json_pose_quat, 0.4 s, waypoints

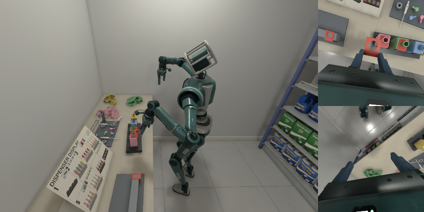R 401 -113 358, 0 0 -100, 0 100 0, 110. L 295 485 225, 31 19 -93, 48 -88 -2, 41. Base. Camera -108 1182 883, 33 -80 -50, -92 -40 4
{"right": {"position": [0.401, -0.113, 0.358], "rotation": [0.000, 0.002, 1.000, 0.000], "gripper": 0.110}, "left": {"position": [0.295, 0.485, 0.225], "rotation": [0.056, -0.952, -0.243, -0.178], "gripper": 0.041}, "base": [0.000, 0.000, 0.000]}

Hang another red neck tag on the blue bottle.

{"left": {"position": [0.363, 0.349, 0.214], "rotation": [0.057, -0.949, -0.253, -0.180], "gripper": 0.035}}
